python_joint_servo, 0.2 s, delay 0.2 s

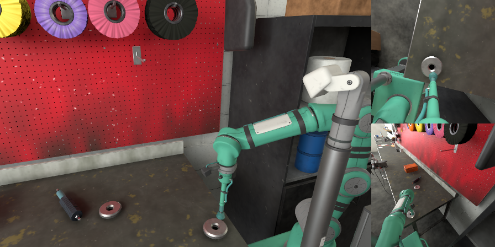R joints -63 -16 7 121 -22 78 107, 208 302 49, 1 3 -100, 91 41 2, 40. Torso joints 423. Camera -399 651 703, 88 -31 -38, -33 -94 0
arm.servo_j([-1.108, -0.272, 0.119, 2.109, -0.377, 1.356, 1.868])
arm.gripper.move(0.040)
torso.move(0.423)

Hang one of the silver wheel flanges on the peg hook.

arm.servo_j([-1.111, -0.241, 0.145, 2.112, -0.372, 1.329, 1.892])
arm.gripper.move(0.000)
